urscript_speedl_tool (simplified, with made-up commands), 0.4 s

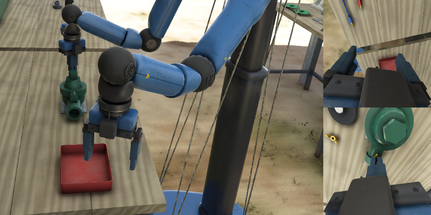R -298 677 1508, 0 100 0, -73 0 -68, 3. L -63 542 740, -2 100 -2, -98 -1 19, 94. Camera 810, 4 48 88, 100 -9 0

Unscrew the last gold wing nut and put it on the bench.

right: speedl(in_tool([-0.003, -0.003, 0.000, 0.00, 0.00, 0.00]), a=5)
right: rq_move(157)
left: speedl(in_tool([-0.003, 0.003, 0.000, 0.00, 0.00, 0.00]), a=5)
left: rq_move(0)
